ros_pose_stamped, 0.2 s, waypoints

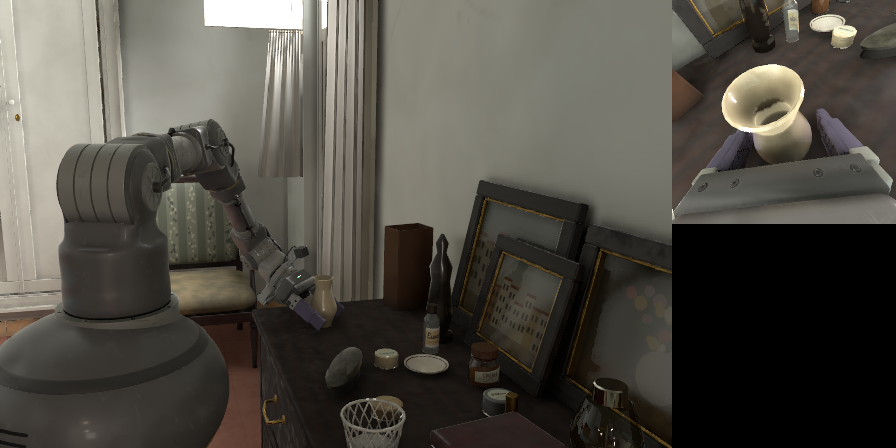R 600 -11 24, 7 -82 -57, -100 -9 0, 88. Camera -536 -672 486, 85 48 -19, 49 -87 1
pose: {position: {x: 0.6002, y: -0.0105, z: 0.0238}, orientation: {x: 0.653, y: -0.599, z: 0.342, w: 0.313}}
gripper: {position: 0.0875}

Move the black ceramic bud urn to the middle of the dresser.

pose: {position: {x: 0.5945, y: 0.0554, z: 0.0868}, orientation: {x: 0.655, y: -0.598, z: 0.339, w: 0.314}}
